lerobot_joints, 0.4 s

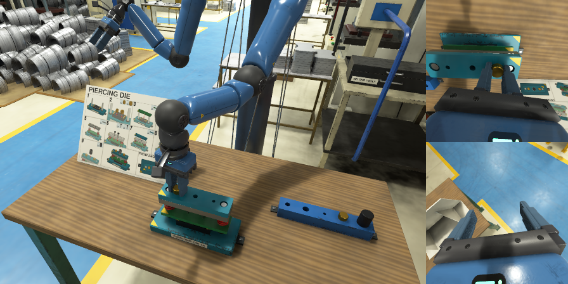R joints 59 9 132 32 -103 152, 403 -530 353, 70 -16 -69, -23 -97 0, 94. L joints 1 35 63 0 -99 -168, 638 226 149, 0 0 -100, 22 -97 0, 24. Torso joints 832. Base. Camera 960 608 650, -63 -52 -57, -65 76 3
{"right_j1.pos": 59.1, "right_j2.pos": 9.5, "right_j3.pos": 131.6, "right_j4.pos": 32.2, "right_j5.pos": -103.2, "right_j6.pos": 152.4, "right_grip.pos": 100, "left_j1.pos": 1.0, "left_j2.pos": 35.3, "left_j3.pos": 63.3, "left_j4.pos": -0.2, "left_j5.pos": -98.8, "left_j6.pos": -168.1, "left_grip.pos": 26, "t1.pos": 832.2, "forward.pos": 0.0, "left.pos": 0.0, "turn_left.pos": 0.0}

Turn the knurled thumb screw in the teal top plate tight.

{"right_j1.pos": 59.0, "right_j2.pos": 9.5, "right_j3.pos": 131.6, "right_j4.pos": 32.2, "right_j5.pos": -103.1, "right_j6.pos": 152.4, "right_grip.pos": 100, "left_j1.pos": 1.0, "left_j2.pos": 35.3, "left_j3.pos": 63.3, "left_j4.pos": -0.2, "left_j5.pos": -98.8, "left_j6.pos": -168.7, "left_grip.pos": 40, "t1.pos": 832.1, "forward.pos": 0.0, "left.pos": 0.0, "turn_left.pos": 0.0}
